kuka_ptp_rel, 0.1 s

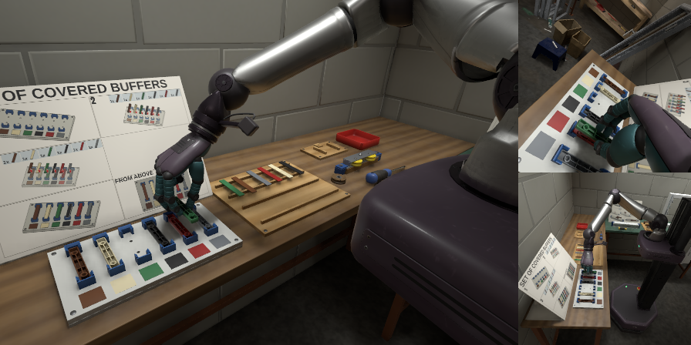R joints 25 75 61 98 -42 33 -57, 464 243 65, -1 0 -100, -12 99 0, 10, tips 15 34 124, 24 59 125, 7 59 125, -10 42 56, -22 42 51. Torso joints 748. Base. Camera -33 405 398, 74 -50 -45, -53 -85 6

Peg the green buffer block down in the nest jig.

PTP_REL {A1 -3.03, A2 0.09, A3 -0.68, A4 -1.46, A5 0.10, A6 -0.82, A7 1.49}
GRIP(0.0)
